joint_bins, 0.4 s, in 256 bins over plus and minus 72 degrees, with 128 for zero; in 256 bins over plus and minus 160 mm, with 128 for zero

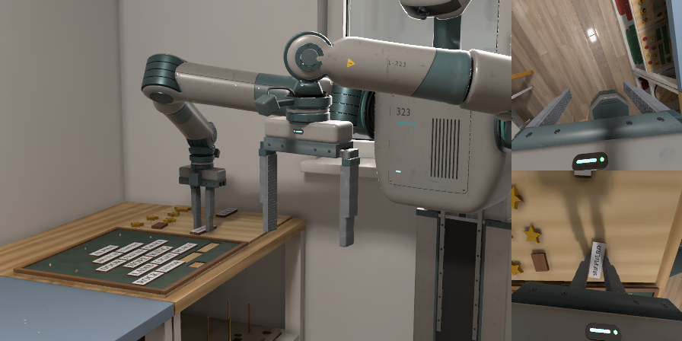R joints 107 48 106 113 -90 -59 12, 63 -710 24, -1 0 -100, -14 99 1, 29. L joints 103 18 -89 70 100 -98 53, 709 92 272, 0 0 -100, 0 -100 0, 128. Torso joints 671. Camera 1659 752 572, -77 -61 -18, -62 78 0

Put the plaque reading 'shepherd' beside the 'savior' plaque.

130 122 124 133 126 126 129 45 128 128 128 128 128 128 128 255 128
